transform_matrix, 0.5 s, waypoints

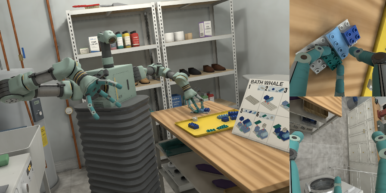R 337 -431 307, 78 1 -62, 29 -90 34, 142, tips 0 -82 147, 71 41 147, -71 41 147. L 378 458 29, 43 -5 -90, 90 -3 43, 44, tips 0 34 147, 25 -10 148, -28 -9 149. Base. Camera 943 -1197 501, -50 85 -19, 87 48 -13
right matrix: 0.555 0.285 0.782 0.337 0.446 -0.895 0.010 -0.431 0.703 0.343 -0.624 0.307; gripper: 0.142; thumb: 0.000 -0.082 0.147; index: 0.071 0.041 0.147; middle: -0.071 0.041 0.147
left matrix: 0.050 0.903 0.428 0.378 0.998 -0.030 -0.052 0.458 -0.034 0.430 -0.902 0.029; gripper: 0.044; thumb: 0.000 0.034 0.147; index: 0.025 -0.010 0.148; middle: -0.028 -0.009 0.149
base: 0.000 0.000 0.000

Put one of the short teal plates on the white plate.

right matrix: 0.555 0.285 0.782 0.339 0.445 -0.895 0.011 -0.431 0.703 0.342 -0.624 0.306
left matrix: 0.050 0.905 0.423 0.377 0.999 -0.045 -0.020 0.457 0.001 0.423 -0.906 0.033; gripper: 0.053; index: 0.031 -0.019 0.148; middle: -0.030 -0.022 0.148
